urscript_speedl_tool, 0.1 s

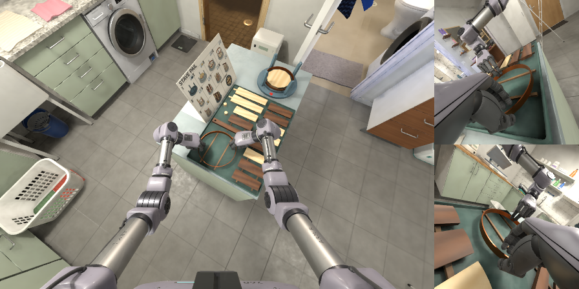R 110 820 300, -21 98 -1, -98 -21 -3, 18, tips 15 31 124, 22 64 125, 5 64 125, -11 40 66, -27 38 59. L -107 821 293, 20 98 0, -98 20 -3, 18, tips 15 -31 124, 22 -63 125, 5 -64 125, -11 -40 66, -27 -38 60. Base. Head 0 69. Camera 856, 0 93 36, 100 0 0

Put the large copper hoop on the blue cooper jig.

speedl(in_tool([-0.003, -0.005, 0.024, 0.00, 0.00, 0.00]), a=5) # right
rq_move(208) # right
set_thumb([0.000, 0.000, 0.000]) # right
set_index([0.000, 0.000, 0.000]) # right
set_middle([0.000, 0.000, 0.000]) # right
set_ring([0.000, 0.000, 0.000]) # right
set_little([0.000, 0.000, 0.000]) # right
speedl(in_tool([-0.001, 0.005, 0.025, 0.00, 0.00, 0.00]), a=5) # left
rq_move(209) # left
set_thumb([0.000, 0.000, 0.000]) # left
set_index([0.000, 0.000, 0.000]) # left
set_middle([0.000, 0.000, 0.000]) # left
set_ring([0.000, 0.000, 0.000]) # left
set_little([0.000, 0.000, 0.000]) # left
set_base([0.000, 0.000, 0.00])
set_head([0.00, 0.00])
